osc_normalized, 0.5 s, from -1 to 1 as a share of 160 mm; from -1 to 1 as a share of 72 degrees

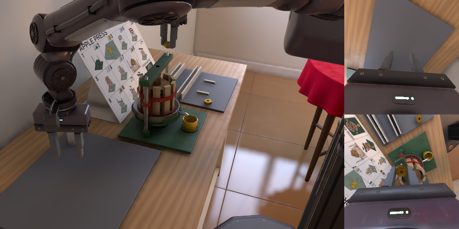R 511 -134 268, 0 0 -100, -95 32 0, 29. L 533 375 164, 0 0 -100, 91 42 0, 42. Base. Camera 99 827 663, 31 -78 -55, -92 -40 5

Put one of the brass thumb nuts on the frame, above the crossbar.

[0.013, 0.014, -0.064, 0.000, 0.003, 0.011, 0.60, 0.000, -0.003, 0.001, 0.000, 0.000, 0.000, 0.24, 0.000, 0.000, 0.000]
